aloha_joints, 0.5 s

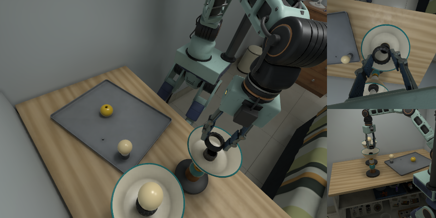R joints -16 41 31 62 -21 81 -151, 541 314 294, 1 -1 -100, -24 97 -1, 53. Torso joints 326. Camera 859 290 667, -59 -29 -75, -60 78 17
[-0.274, 0.714, 0.534, 1.088, -0.359, 1.422, -2.633, 0.38, 0.326]

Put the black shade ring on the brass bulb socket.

[-0.267, 0.750, 0.574, 1.139, -0.396, 1.348, -2.805, 0.32, 0.326]
